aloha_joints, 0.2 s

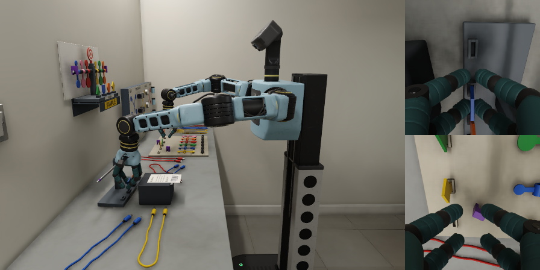R joints 105 53 -113 86 -80 75 32, 544 -295 99, 7 5 -100, -100 2 -7, 18, tips 19 -17 131, 19 16 131, -19 16 131, -19 -17 131. L joints 94 39 -107 62 -78 69 17, 621 277 64, 13 -9 -99, 99 -7 14, 4, tips 19 10 131, 19 -10 131, -19 -7 130, -19 7 130. Torso joints 694. Base. Camera 356 1212 470, -1 -97 -24, -100 1 0
[1.637, 0.674, -1.868, 1.090, -1.368, 1.207, 0.304, 0.03, 0.019, 0.010, 0.131, 0.019, -0.010, 0.131, -0.019, -0.007, 0.130, -0.019, 0.007, 0.130, 1.831, 0.918, -1.969, 1.507, -1.393, 1.305, 0.557, 0.16, 0.019, -0.017, 0.131, 0.019, 0.016, 0.131, -0.019, 0.016, 0.131, -0.019, -0.017, 0.131, 0.694, 0.000, 0.000, 0.000]

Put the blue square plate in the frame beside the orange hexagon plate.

[1.625, 0.611, -1.868, 0.992, -1.350, 1.263, 0.261, 0.03, 0.019, 0.010, 0.131, 0.019, -0.010, 0.131, -0.019, 0.010, 0.122, -0.019, -0.011, 0.121, 1.831, 0.918, -1.969, 1.507, -1.393, 1.305, 0.557, 0.16, 0.019, -0.018, 0.131, 0.019, 0.016, 0.131, -0.019, 0.017, 0.131, -0.019, -0.017, 0.132, 0.694, 0.000, 0.000, 0.000]
